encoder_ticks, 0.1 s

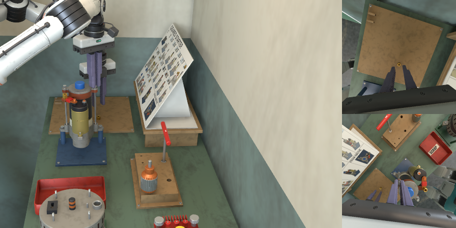R joints 122 7 -117 75 -53 79 137, 494 -20 248, 0 0 -100, -98 -17 0, 9. L joints 99 16 -122 60 -67 70 127, 587 153 77, 0 0 -100, 100 0 0, 26. Torso joints 359. Base. Camera -68 -1226 846, 52 71 -47, 82 -56 7
3434,2123,712,2898,1449,2950,3603,9,3174,2228,659,2729,1291,2843,3496,26,359,0,0,2048

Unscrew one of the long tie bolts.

3431,2125,717,2898,1444,2953,3576,0,3174,2228,659,2729,1291,2843,3496,26,359,0,0,2048
